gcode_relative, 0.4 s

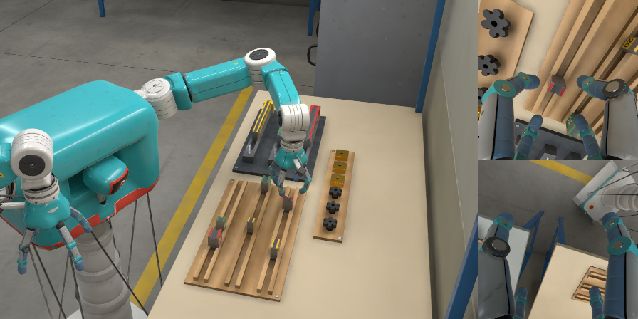R 375 -294 1145, 0 -1 -100, 0 100 -1, 126, tips 0 -73 123, 72 0 123, 0 72 123, -72 0 123. L 473 348 969, -1 0 -100, 12 -99 0, 64, tips 0 38 123, 38 0 123, 0 -39 123, -39 0 123. Base. Camera 1140 -657 1871, -53 63 -56, 77 64 0

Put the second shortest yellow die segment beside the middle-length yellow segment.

T2 G91 G1 X38.8 Y-83.1 Z-1.0 A-0.3 B-0.2 C8.0 S63.9
